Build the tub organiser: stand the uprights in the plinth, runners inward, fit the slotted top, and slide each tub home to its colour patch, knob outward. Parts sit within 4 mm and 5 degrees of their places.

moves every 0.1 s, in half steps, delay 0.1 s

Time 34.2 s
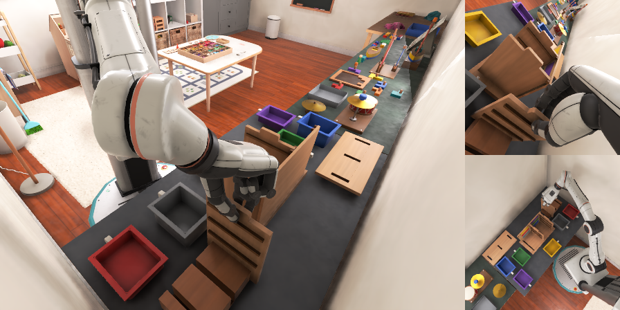C542 R511601323519597485562500579006t521552676i534579678m508579677r486558582l469559574e437534397

R498440502r499502498l500501499
R498426502
R500410508500498498500
R501398516
R503392530
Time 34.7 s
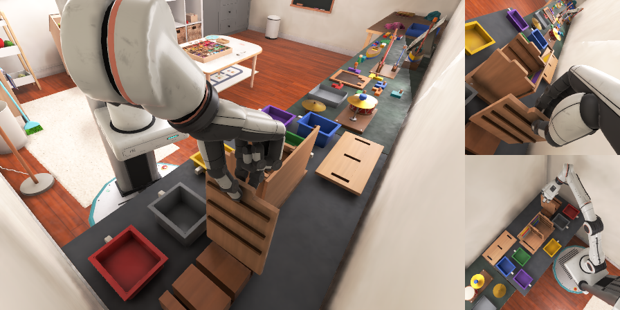C542 R511583324521597485561499579006t521552676i534579678m508580677r486560580l469560573e437534397

R504390546
R506392560
R505398566500498500500
R505404574
R507410578500498498500
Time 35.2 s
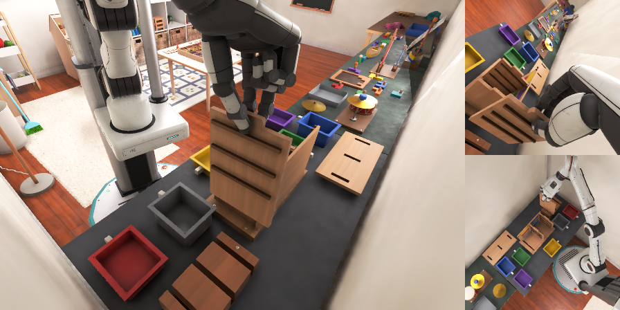C542 R512554338521597484561500580006t521552676i534579678m508580677r486560580l469560573e437530402

R508416586
R512424593500498498500
R516434601
R518446605502496498500
R522464609502496498500i496484493m500489495r500502499
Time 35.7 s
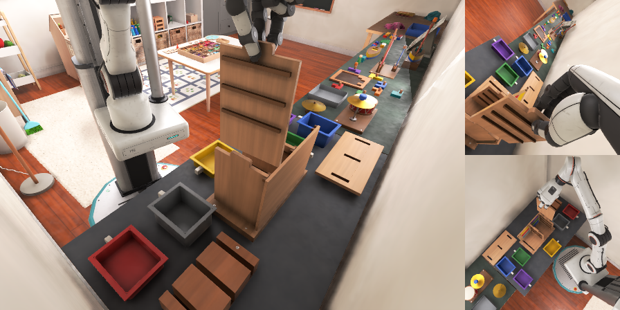C542 R516534362522596484559500580006t521552676i534579678m508580677r486560580l469560573e434520417

R525480611502496498500
R529494615
R529510611500496496500
R528530605
R528548601502498496500
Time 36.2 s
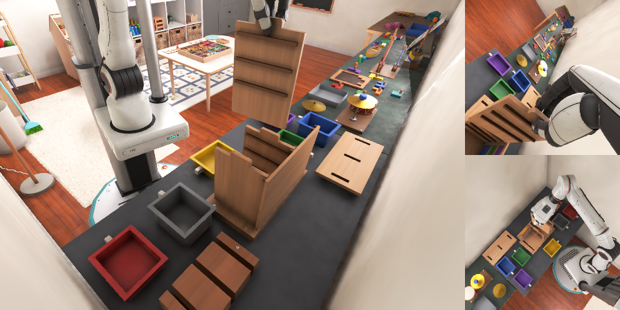C542 R524533392524596484557499582006t521552676i533579678m509580678r486561579l469560572e427511437

R526566589502500496500
R521582575
R516596559502502496500
R514606547502504494500
R519610535
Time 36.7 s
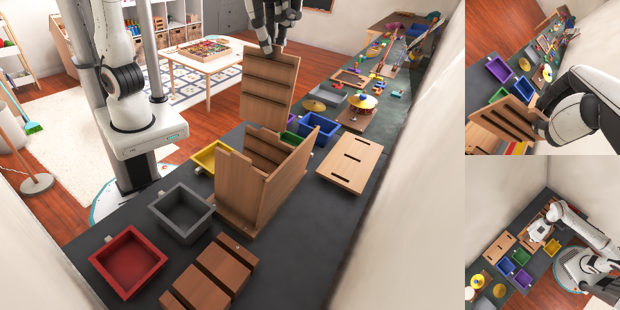C542 R530555413525596485558498582006t521552676i533579678m509580678r486561579l469560572e415508450

R525612527500502496500
R537610516500504498500
R548602508
R552584498500502496500
R552566492
